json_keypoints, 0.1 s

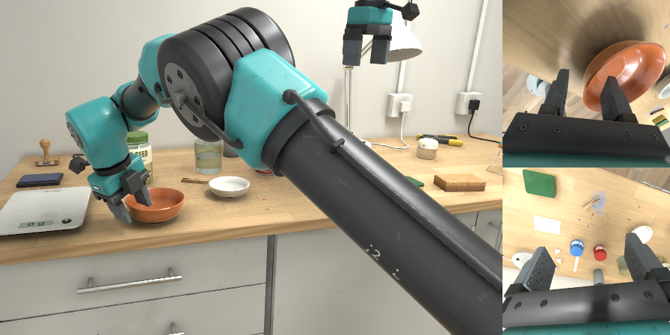R 601 -263 333, 0 0 -100, 0 100 0, 94. L 797 205 45, 7 -33 -94, 20 -92 34, 45. Camera 94 525 383, 70 -64 -32, -67 -75 2
{"right": {"points": [601.0, -262.8, 453.5, 601.0, -319.8, 333.5, 601.0, -205.8, 333.5]}, "left": {"points": [789.2, 245.1, 158.0, 803.9, 175.7, 55.9, 790.7, 235.0, 34.1]}}

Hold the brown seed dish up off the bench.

{"left": {"points": [789.2, 245.1, 157.4, 800.0, 193.1, 49.0, 794.6, 217.6, 40.0]}}
